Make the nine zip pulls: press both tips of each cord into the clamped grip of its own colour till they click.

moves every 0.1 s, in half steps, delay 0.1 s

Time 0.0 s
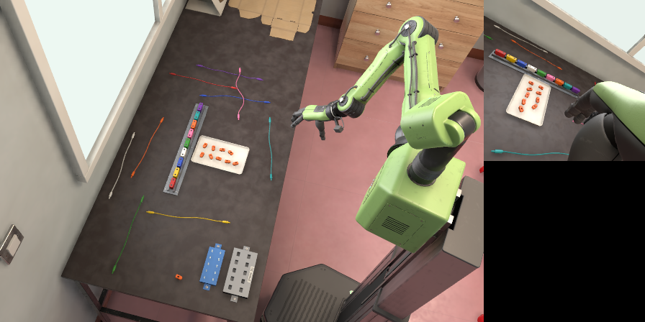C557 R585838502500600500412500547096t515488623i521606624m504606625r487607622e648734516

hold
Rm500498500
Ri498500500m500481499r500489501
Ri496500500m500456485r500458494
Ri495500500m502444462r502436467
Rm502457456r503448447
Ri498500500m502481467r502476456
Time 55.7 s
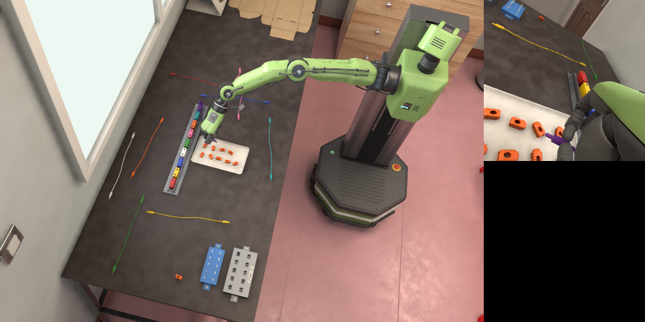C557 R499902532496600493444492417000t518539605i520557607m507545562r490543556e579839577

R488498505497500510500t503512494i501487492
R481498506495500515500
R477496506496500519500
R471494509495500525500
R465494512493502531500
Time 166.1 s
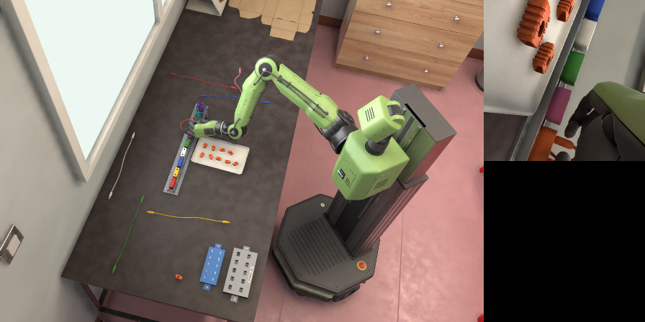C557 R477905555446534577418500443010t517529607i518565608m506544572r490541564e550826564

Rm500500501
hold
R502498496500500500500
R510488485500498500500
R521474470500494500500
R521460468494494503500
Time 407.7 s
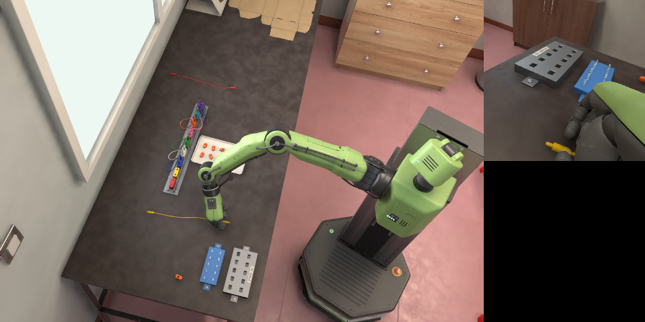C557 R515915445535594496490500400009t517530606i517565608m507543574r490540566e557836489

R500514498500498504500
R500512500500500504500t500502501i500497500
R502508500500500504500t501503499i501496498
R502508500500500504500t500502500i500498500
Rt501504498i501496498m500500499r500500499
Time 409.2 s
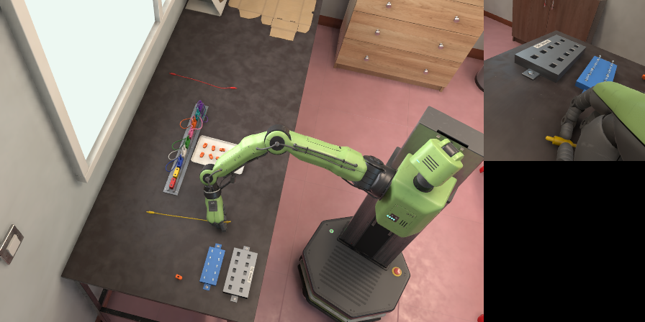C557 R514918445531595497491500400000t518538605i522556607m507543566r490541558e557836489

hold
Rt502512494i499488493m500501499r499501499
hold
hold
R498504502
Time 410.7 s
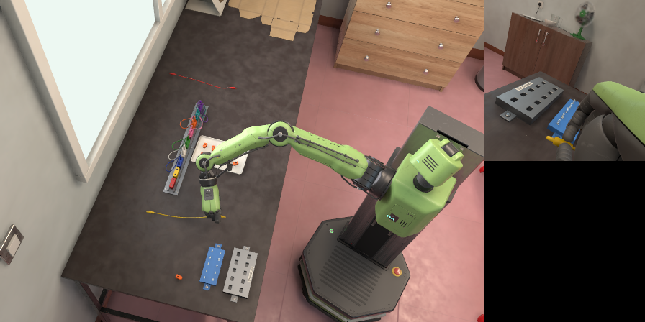C557 R508896440524594474495474404000t519538605i519556607m507545563r489543556e559835495

R474426479470502521500t500506497i501494496
R472426479470504523500t500504498i501495497
R471428477472506525500
R471432477472508525500
R469436475474510525500t501505498
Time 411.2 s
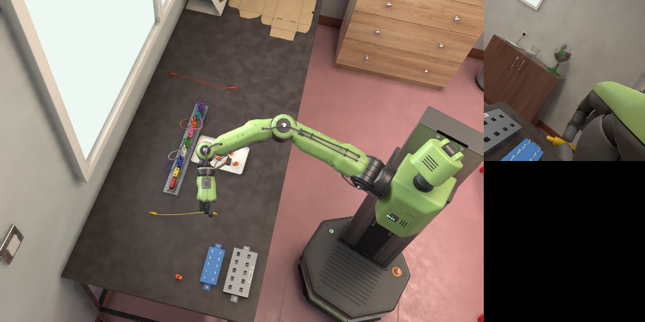C557 R500876434502586449501449414000t518538605i519556607m507545563r489543556e562836501

R467438473475514527500
R469442473477514527500
R469446471479516526500t501506497i502493496
R469448469479518526500t501508496i502492495
R471452469478520524500t501509495i502491494
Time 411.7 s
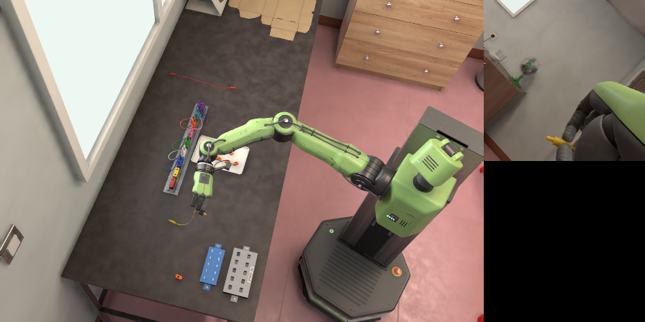C557 R490860426475570434505432427000t519538605i519556607m507545563r489543556e563838505

R473454469480522524500t501511494i501489493
R476458466482522524500t501512493i501488492
R480464466482524524500
R484468463482526524500t502513493i499487492
R488472463484528524500
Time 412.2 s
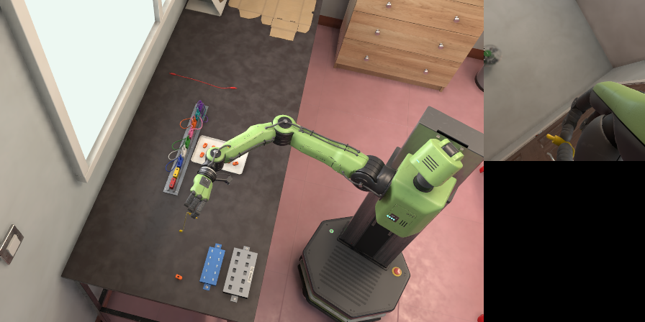C557 R483847417447550431507422438000t518538605i521556607m507545563r489543556e563845506

R492476463486528522500t502511494i501488493
R498480462486528520500t502513493i503488492
R502484460488530519500t502510495i502490494
R504488457490532519500t502509496i502492495
R505490453492534517500t500506497i501494497
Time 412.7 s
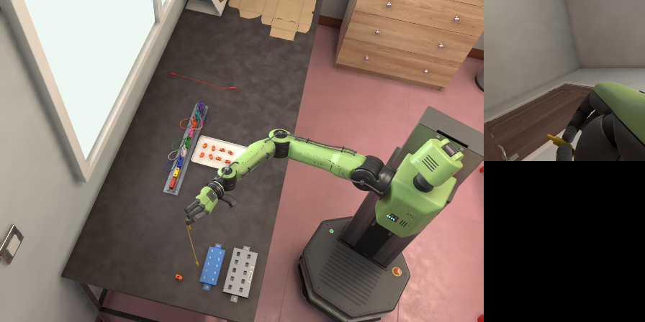C557 R481841407422530445507416446000t519538606i519556608m507545562r489543556e562861502

R507490449495532513500
R508490445499530508500
R506490441505528506500
R504488437510526501500
R501488434514524497500
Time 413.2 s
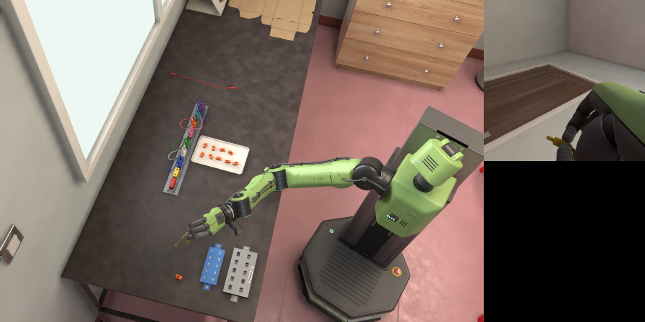C557 R482838394408522469499416446000t518538606i519556608m507545562r489543556e562884478

R501486432519520494500
R501484428525516489500t500507496i501493496
R498484426529512487500t500507497
R498484426533506485500
R499484432534502482500t501509495i502492495
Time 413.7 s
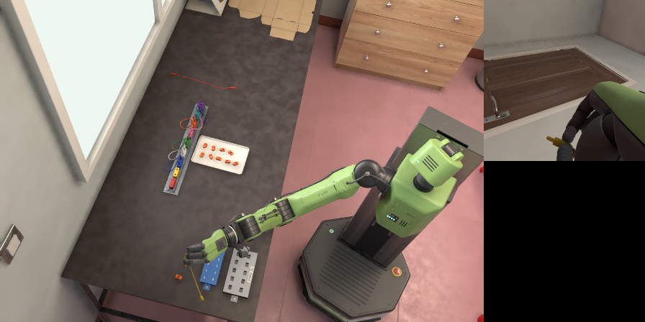C557 R481835375407535489483431430000t518538606i519556608m507545562r489543556e565885442

R500486438532498483500t501511494i502490494
R498488446530496483500t501512493i502489493
R499490456526494483500t501513492i502487492
R502490464521494486500t502515491i502486491
R503494474515494490500t502511493i499489493
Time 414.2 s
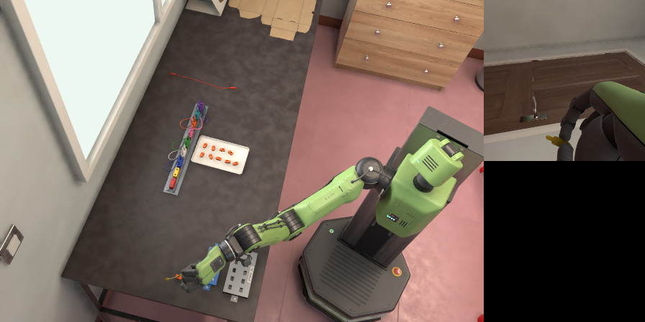C557 R481832361414551498476456413000t517539606i522556608m507545562r489543556e567866421

Rt502507497i499493496
Rt502506497i501493496
hold
Rt501507496
hold
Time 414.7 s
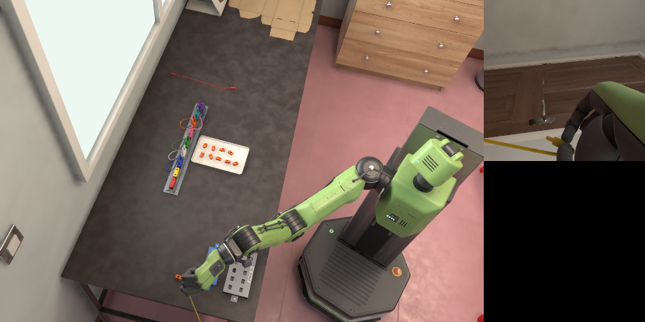C557 R481832358416554499476461411000t518538606i519556608m507545562r489543556e568861418

R502500498 B501500499
B507500497
R500500498 B518500494
B529500494
B539500496
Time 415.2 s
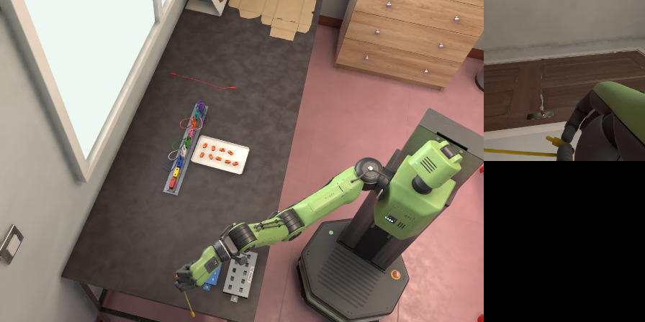C557 R476831361416554501474461412000t518538606i519556608m507545562r489543556e565861418

B548500494
B555501490
B561501486
B565500482
B566500480
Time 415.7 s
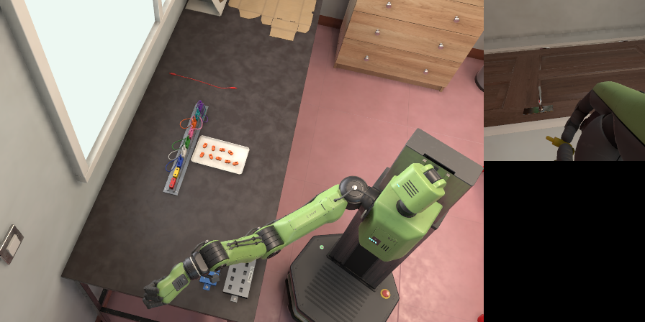C557 R454832348416554506469461413000t518538606i519556608m507545562r489543556e547861402

B566500480
R500498502 B564500480
B561500480
B555501481
R502498500 B548501482
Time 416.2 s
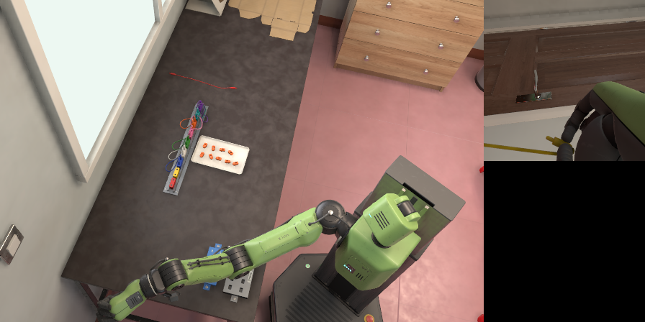C557 R425832338417554513462461416000t518538606i519556608m507545562r489543556e522861385

B540501483
B530501486
B519501491
B508501494
B501501491
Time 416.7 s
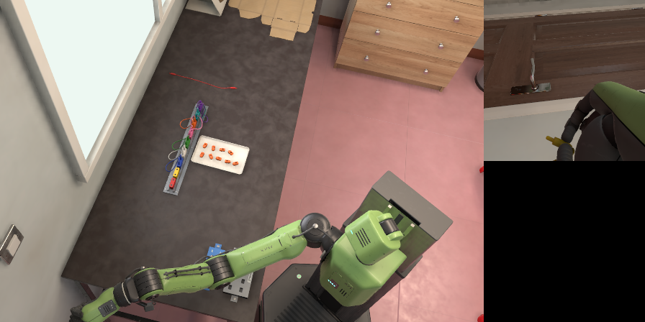C557 R411832335417554516459461417000t518538606i519556608m507545562r489543556e508860376

B499501481
R500500504 B499501466
B500501452
R498500504 B500501442
B500501434
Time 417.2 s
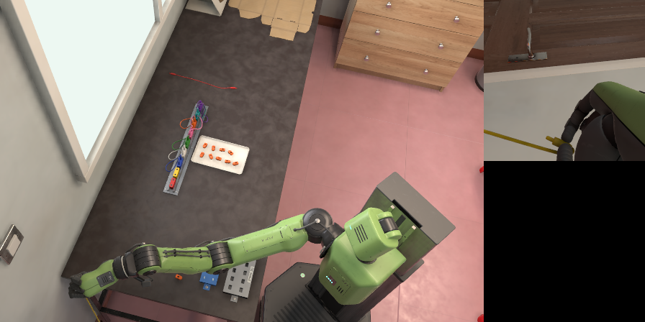C557 R406832361420554526449461423000t518538606i519556608m507545562r489543556e507861388

R502498502 B500501428
R502498502500500500500 B501501427
R500500500 B501501428
B500501433
B500501440
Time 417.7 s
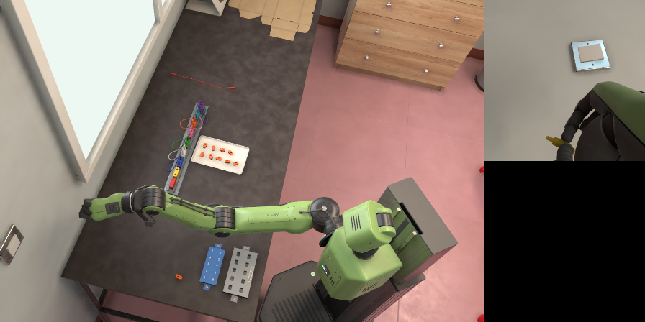C557 R407832421430554546431461439000t518538606i519556608m507545562r489543556e511861420

B500501452
B500501464
R500500496 B500501479
R500500496
R499500494
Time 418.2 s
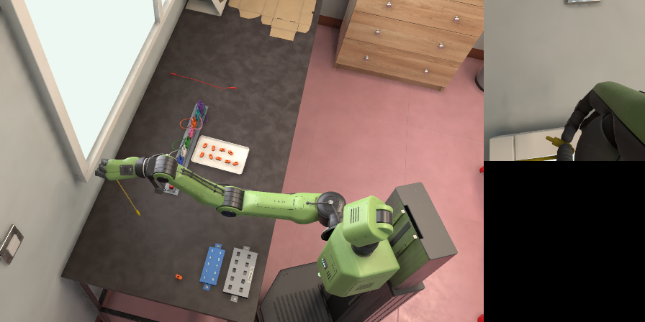C557 R414832452436554555423461450000t518538606i519556608m507545562r489543556e517861439

hold
hold
hold
R500500500500500500500 B500500500
hold
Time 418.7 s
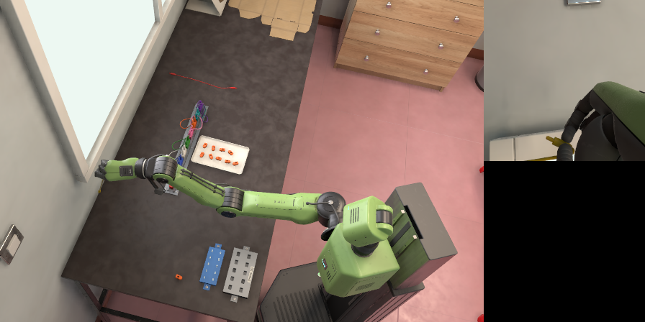C557 R413832451436554555423461449000t518538606i519556608m507545562r489543556e517861438

hold
hold
hold
hold
hold
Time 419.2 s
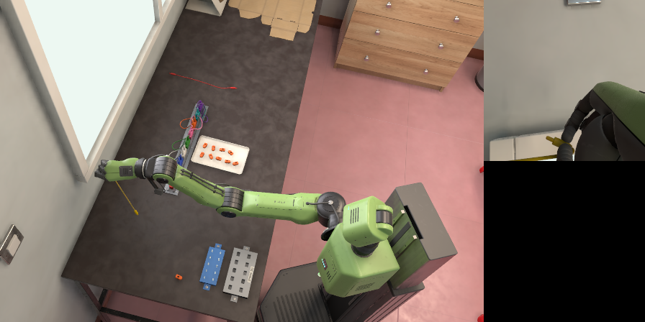C557 R413832451436554555423461449000t518538606i519556608m507545562r489543556e517861438

hold
hold
hold
hold
hold
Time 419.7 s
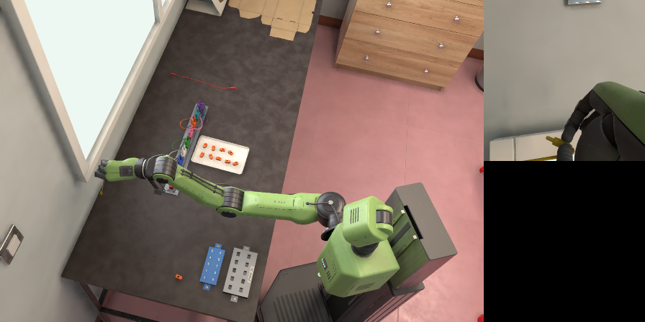C557 R413832451436554555423461449000t518538606i519556608m507545562r489543556e517861438

hold
hold
hold
hold
hold
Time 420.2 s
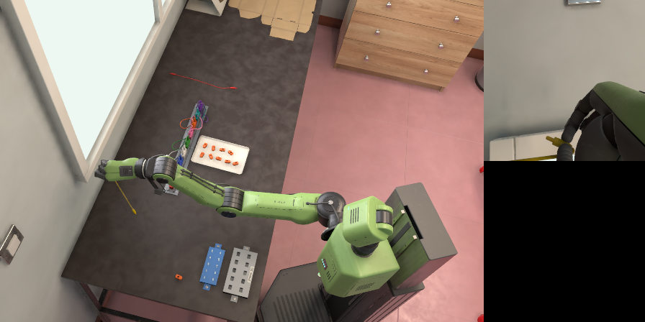C557 R413832451436554555423461449000t518538606i519556608m507545562r489543556e517861438

hold
hold
hold
hold
hold
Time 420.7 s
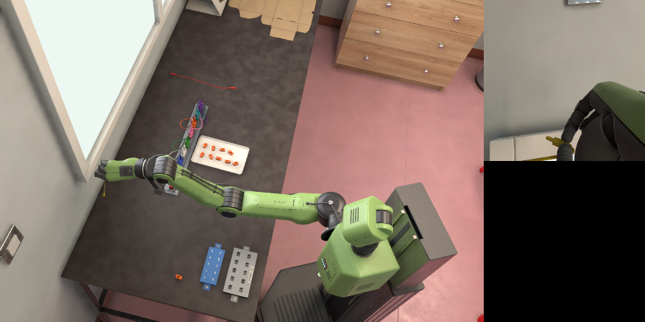C557 R413832451436554555423461449000t518538606i519556608m507545562r489543556e517861438

hold
hold
hold
hold
hold
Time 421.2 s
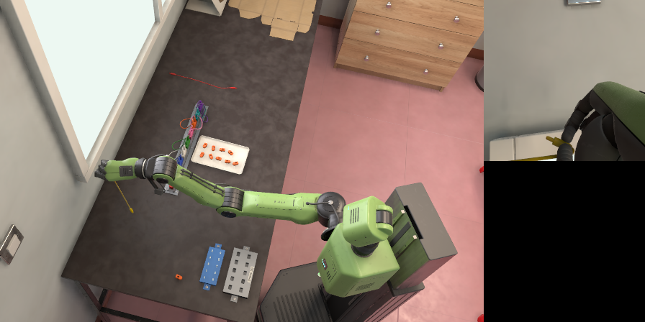C557 R413832451436554555423461449000t518538606i519556608m507545562r489543556e517861438

hold
hold
hold
hold
hold
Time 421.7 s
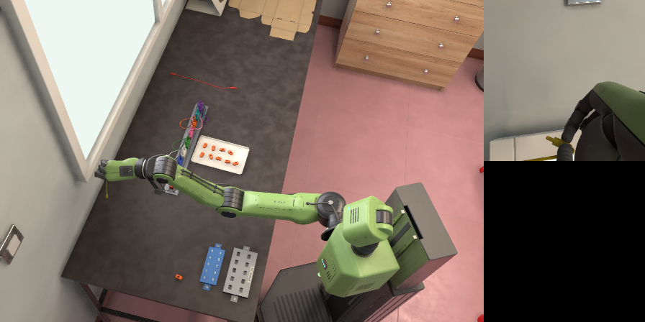C557 R413832451436554555423461449000t518538606i519556608m507545562r489543556e517861438

hold
hold
hold
hold
hold
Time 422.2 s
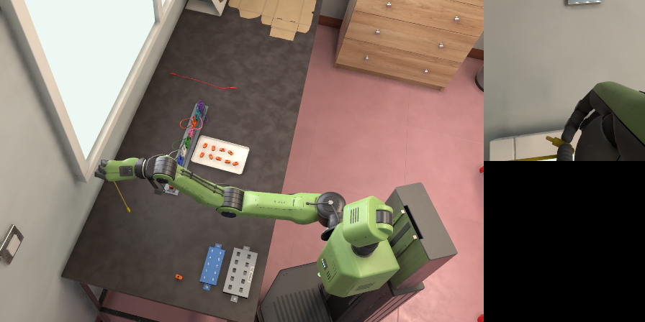C557 R413832451436554555423461449000t518538606i519556608m507545562r489543556e517861438

hold
hold
hold
hold
hold
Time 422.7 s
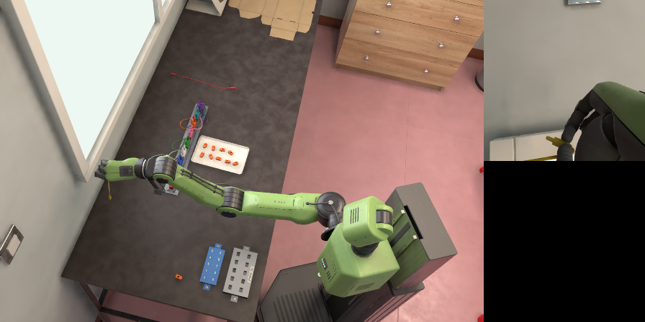C557 R413832451436554555423461449000t518538606i519556608m507545562r489543556e517861438

hold
hold
hold
hold
hold
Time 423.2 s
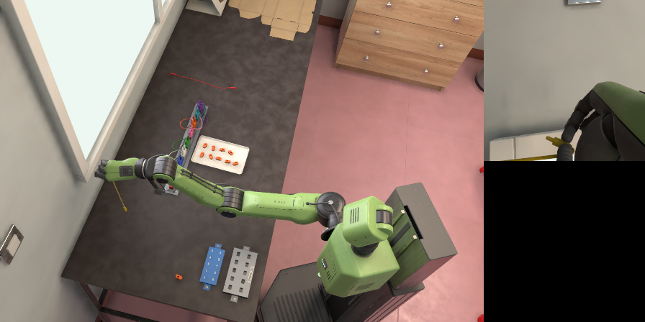C557 R413832451436554555423461449000t518538606i519556608m507545562r489543556e517861438

hold
hold
hold
hold
hold
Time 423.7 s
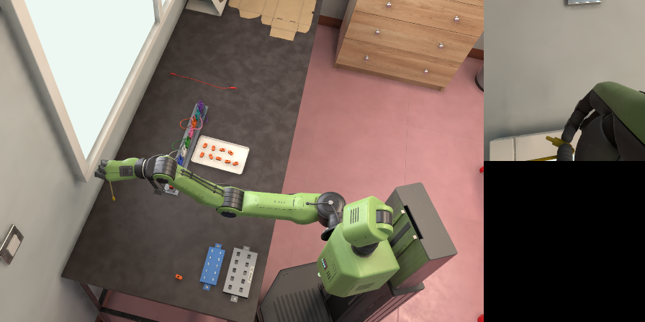C557 R413832451436554555423461449000t518538606i519556608m507545562r489543556e517861438

hold
hold
hold
hold
hold
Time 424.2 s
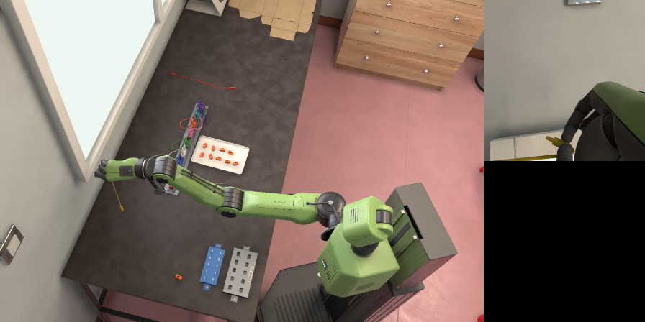C557 R413832451436554555423461449000t518538606i519556608m507545562r489543556e517861438

hold
hold
hold
hold
hold
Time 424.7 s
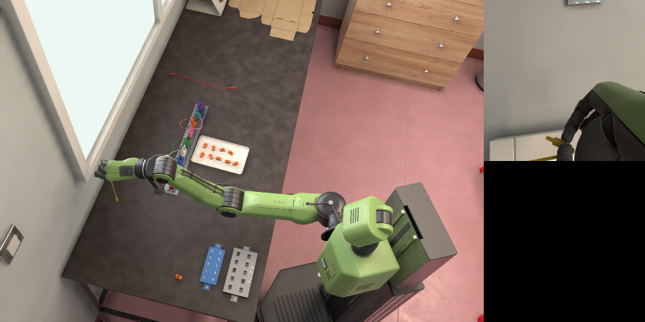C557 R413832451436554555423461449000t518538606i519556608m507545562r489543556e517861438

hold
hold
hold
hold
hold
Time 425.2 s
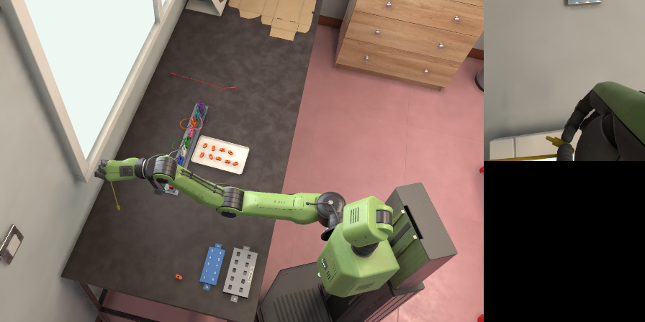C557 R413832451436554555423461449000t518538606i519556608m507545562r489543556e517861438

hold
hold
hold
hold
hold
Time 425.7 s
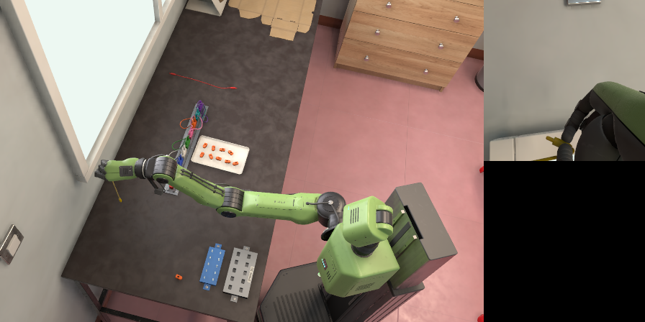C557 R413832451436554555423461449000t518538606i519556608m507545562r489543556e517861438

hold
R502524502496502500500
R505550506494504501500
R507572513490506501500
R516580520488508501500
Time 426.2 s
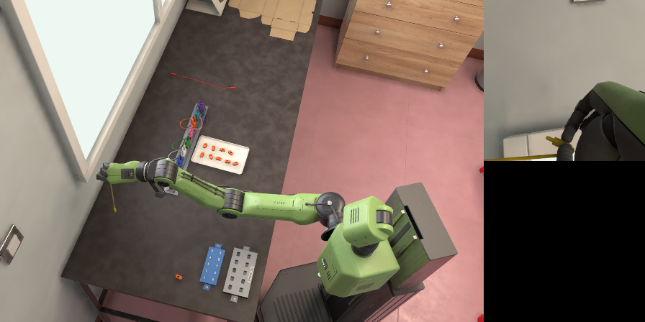C557 R414839452437555555422459452000t518538606i519556608m507545562r489543556e518865439

R534576537488512501500
R552564553488514503500
R565554564490516505500t501509496i501491495
R569546567493516507500t501508496i501492495
R570538573497516508500t501509495i501491494
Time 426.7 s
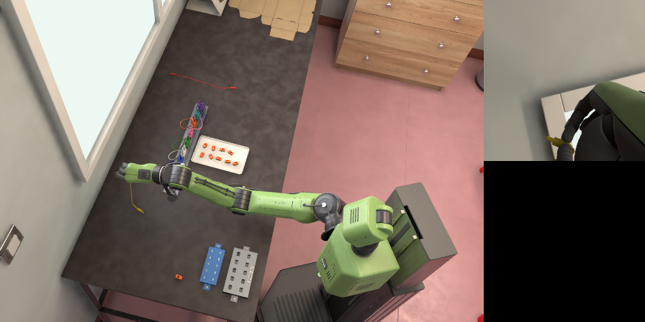C557 R426857464442559556419452466000t518538606i519556608m507545562r489543556e528884452

R570530575501512512500t501511494i501489494
R569530569510504519500t502512493i502488493
R567532563516492520500t502514492i503487492
R562538552522482514500t502515490i503486490
R555542543524476502500
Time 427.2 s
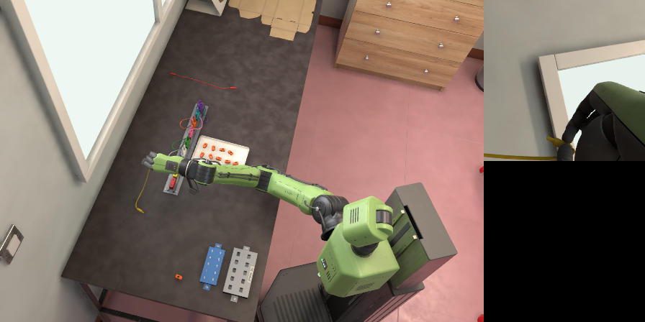C557 R445866483435545561426443464000t517538607i518556609m507545562r489543556e552892481

R546544535523476490500
R540544532522480480500t502515491
R535542529521488472500
R527538523521496468500
R520534520521504470500
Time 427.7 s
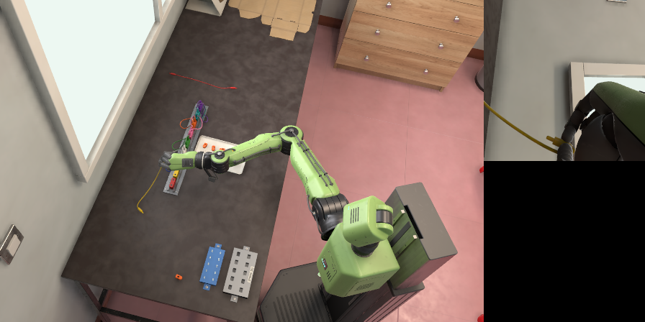C557 R456877492431542559427464441000t518539606i519556608m507545562r489543556e573862506

R514534517523512473500
R514536517524518479500
R514536515527522485500
R520536516527524491500
R522536516526522495500
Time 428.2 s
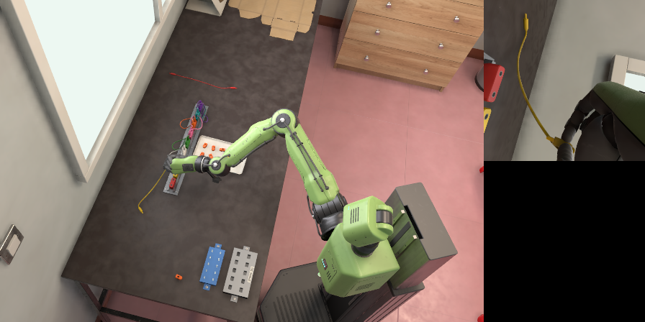C557 R461886497449539577415493448000t518539606i519556608m507545562r489543556e564829502

R518540514518518498500
R509546507508512499500
R504544504502508500500
R502536502
R502522502t502513493i502487492
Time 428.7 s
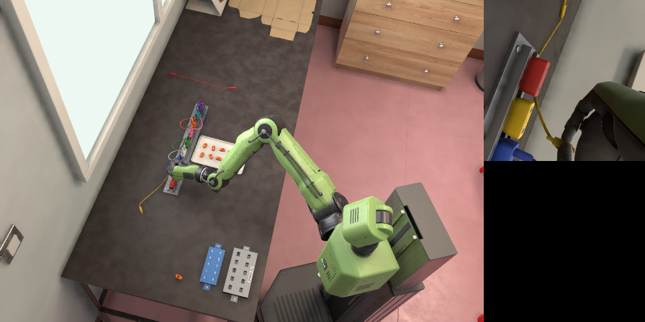C557 R464896500460531586409499458000t518539606i519556608m507545562r489543556e549823490

Rt501508496i501491495
R502500502500500500500t501507497i501493496
Rt501507496
hold
hold
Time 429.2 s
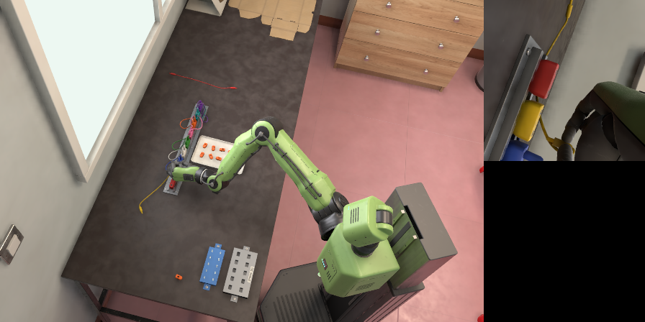C557 R464898500460531586409499459000t517538607i519556609m507545562r489543556e546823488

hold
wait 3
R502506500502502502500
R504512500504504504500t501509495i501491494
R502516498t501510495i501490494
R500516498t501510494i502490494
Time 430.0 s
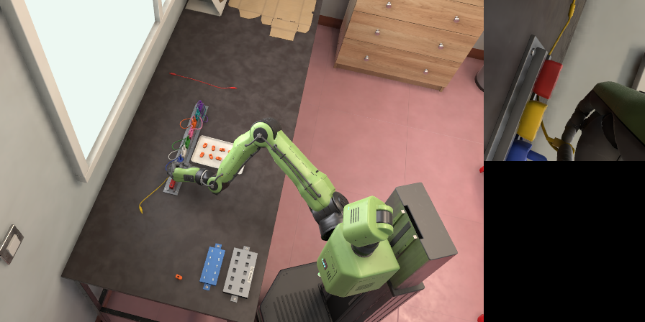C557 R465899500461529587408498460000t517538606i519556609m507545562r489543556e544824487

R500514500
R502510500
R502508500
R502508500500500500500
hold
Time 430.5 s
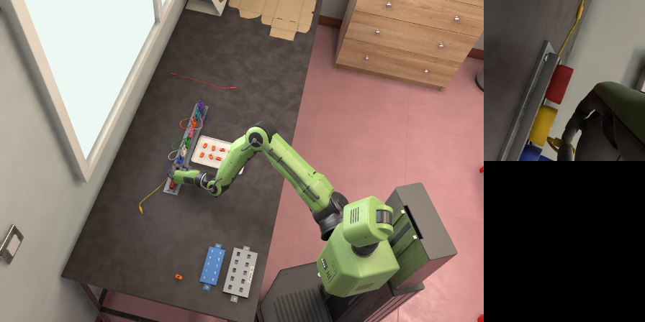C557 R465902500462529588408498461000t517539606i519556609m507545562r489543556e541825484

Rt502512493i502488492
Rt503514492i503486491
Rt503516490i503484489
Rt504518488i503482487
Rt504520487i505481486
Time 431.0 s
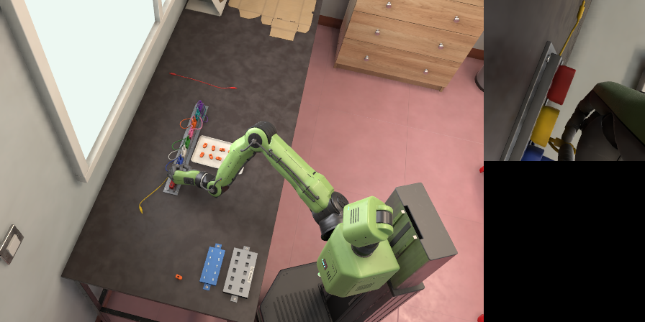C557 R465903500462529588408498461000t516539606i518556609m507545562r489543556e541825484

Rt505523483i506478482
R500504500t506527478i507474477
R502506502500500500500t506528477i507473476
R504508502i507473475
R502510500
R502514500500500498500
